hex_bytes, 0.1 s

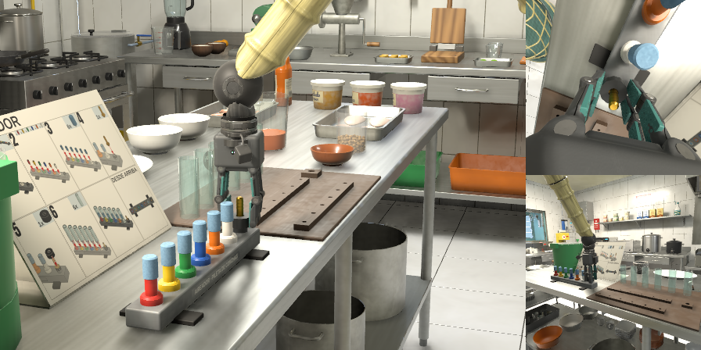R -43 442 1494, 0 100 0, -99 0 17, 39. Base. Camera 1388, 0 24 97, 100 1 0

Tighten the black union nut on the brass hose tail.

7FE7FD7F4800800800842800800800
